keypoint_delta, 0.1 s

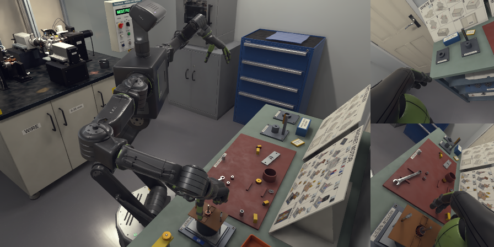R 66 653 552, 2 100 -2, 60 0 80, 81, tips 15 -1 124, 24 95 126, 6 95 125, -10 40 65, -22 40 58. L 165 468 1375, 0 100 0, -99 0 15, 96, tips 15 12 123, 21 -106 124, 4 -106 125, -13 -107 122, -28 -104 102. Base. Camera 775, -1 53 85, 100 1 0

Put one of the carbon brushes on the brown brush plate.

R500499500496499497501500504t500500500i500500500m500500500r500500501l501500501 L500500500500500500500500500t500500500 B500500500
